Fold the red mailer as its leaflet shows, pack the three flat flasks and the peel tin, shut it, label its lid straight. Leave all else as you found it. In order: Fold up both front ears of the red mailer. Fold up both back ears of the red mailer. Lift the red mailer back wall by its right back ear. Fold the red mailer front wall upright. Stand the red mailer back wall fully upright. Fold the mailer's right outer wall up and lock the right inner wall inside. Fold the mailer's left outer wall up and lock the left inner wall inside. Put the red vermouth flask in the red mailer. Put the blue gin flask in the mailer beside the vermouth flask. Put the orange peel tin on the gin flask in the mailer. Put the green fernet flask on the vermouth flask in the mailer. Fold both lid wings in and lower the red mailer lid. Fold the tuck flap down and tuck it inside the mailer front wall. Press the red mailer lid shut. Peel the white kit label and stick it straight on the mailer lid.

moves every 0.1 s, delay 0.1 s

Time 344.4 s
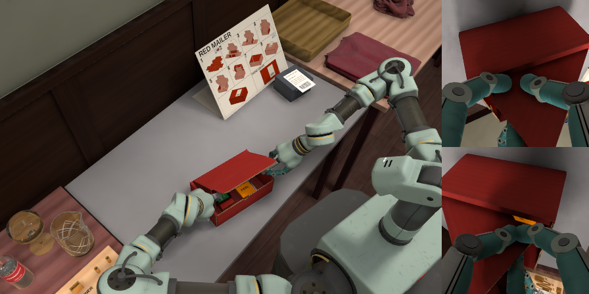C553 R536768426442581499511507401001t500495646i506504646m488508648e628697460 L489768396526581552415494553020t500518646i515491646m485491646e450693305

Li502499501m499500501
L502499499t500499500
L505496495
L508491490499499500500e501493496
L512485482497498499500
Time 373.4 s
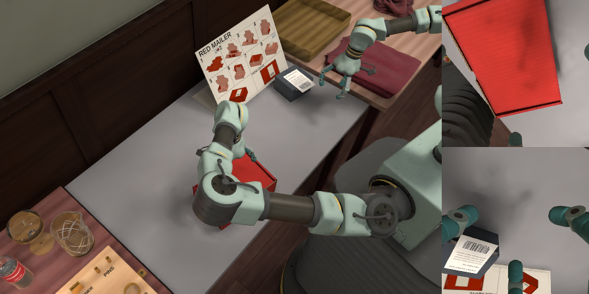C553 R603754517472596491421471446071t500452647i536520647m464521647e685680502 L505748417500600500423500563142t500582647i571459647m429459646e497675348

R490496554489520514500t500511500i496498500m504498500
R491496552488519513500t500504500i495497499m505497499
R492496543490516511500t500502500i498499500m502499500
R495497532492512508500t500503499i497498499m503498499
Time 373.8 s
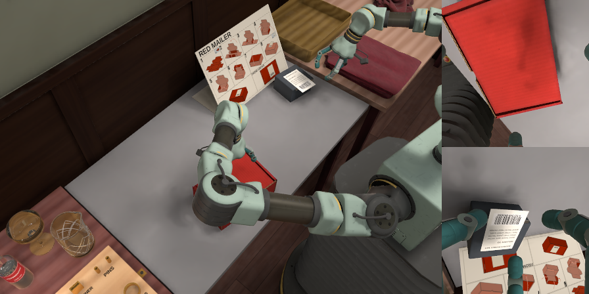C553 R600753533456589486417454469061t500459647i532519646m468518646e685689504 L505748417500600500423500563142t500582647i571459647m429459646e497675348

R497498516t500509499i491495498m508495498
R499498506t500501500i498499500m501499500
R500498499t500500501i503502501m497502501
hold
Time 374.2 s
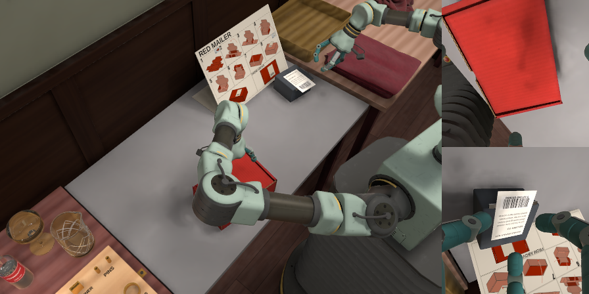C553 R599753538452587485417450475054t500462646i529517646m470517646e683691504 L505748417500600500423500563142t500582647i571459647m429459646e497675348

hold
R502501500499500502500t500504500i496498500m504498500 Lt500496500i496502500m504502500
R504504500499500504500t500513500i489494500m511494500 Lt500488500i489506500m511506500
R506508500498500507500
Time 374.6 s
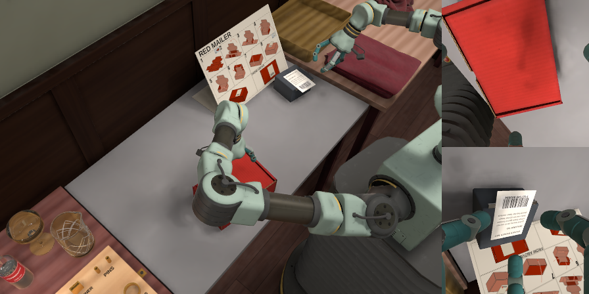C553 R599754538451586485418448475051t500467647i529517647m471517647e684692504 L504748417500600500423500563137t500577647i567462647m434462647e497675348

R507510500497500509500t500503499i497498499m503498499 Lt500491500i490505500m510506500
R508512501497500510500t500507498i491495497m509495497 Lt500494500i490505500m510506500
R509512502497500510500t500502499i498499499m502499499 Lt500494500i490506500m510506500
R509513501497500510500t500508499i492495498m508495498 Lt500495500i490506500m510506500
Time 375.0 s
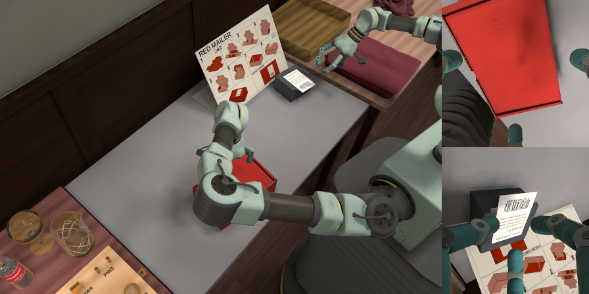C553 R601758539441579482425438477031t500476646i520512645m480512645e689698504 L505748417500600500423500563110t500566647i554469647m447469647e497675348

R508513501497500511500t500509497i489494496m511494496 Lt500494500i490506500m510506500
R507513501497500511500t500499501i501500501m499501501 Lt500493500i490506500m510506500
R508512501497500510500 Lt500492500i490506500m510506500
R507512501497500510500i507504503m493504503 Lt500491500i490506500m510506500
